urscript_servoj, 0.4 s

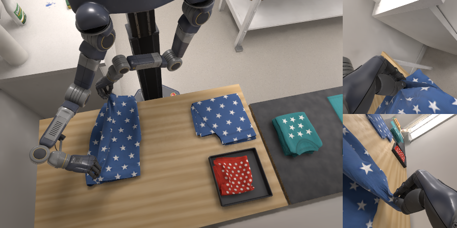R joints 59 48 -30 54 79 -98 -110, 517 -409 930, 40 19 -90, 18 94 28, 0, tips 16 36 123, 21 49 125, 3 46 125, -12 47 121, -28 49 109. L joints -86 26 5 88 6 -75 -46, 135 -285 899, 32 -12 -94, 49 87 5, 0, tips 16 -43 124, 22 -52 126, 4 -48 126, -13 -47 122, -28 -49 110. Torso joints 628. Base. Camera 746 -157 1852, -37 15 -92, 34 94 1
servoj([1.0309, 0.8326, -0.5237, 0.9473, 1.3844, -1.7032, -1.9237]) # right
rq_move(255) # right
set_thumb([0.016, 0.036, 0.123]) # right
set_index([0.021, 0.049, 0.125]) # right
set_middle([0.003, 0.046, 0.125]) # right
set_ring([-0.012, 0.047, 0.121]) # right
set_little([-0.028, 0.049, 0.109]) # right
servoj([-1.4945, 0.4457, 0.0903, 1.5297, 0.1074, -1.3140, -0.8034]) # left
rq_move(255) # left
set_thumb([0.016, -0.043, 0.124]) # left
set_index([0.022, -0.052, 0.126]) # left
set_middle([0.004, -0.048, 0.126]) # left
set_ring([-0.013, -0.047, 0.122]) # left
set_little([-0.028, -0.049, 0.110]) # left
set_torso([0.628])
set_base([0.000, 0.000, 0.0000])

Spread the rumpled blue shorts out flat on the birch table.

servoj([1.0301, 0.8293, -0.5237, 0.9557, 1.3840, -1.7019, -1.9183]) # right
set_thumb([0.021, 0.074, 0.103]) # right
set_index([0.018, 0.025, 0.113]) # right
set_middle([0.005, 0.036, 0.119]) # right
set_little([-0.028, 0.050, 0.109]) # right
servoj([-1.4923, 0.4438, 0.0911, 1.5353, 0.1096, -1.3189, -0.8057]) # left
rq_move(253) # left
set_thumb([0.021, -0.081, 0.100]) # left
set_index([0.018, -0.026, 0.113]) # left
set_middle([0.005, -0.035, 0.118]) # left
set_ring([-0.013, -0.048, 0.121]) # left
set_little([-0.027, -0.050, 0.110]) # left
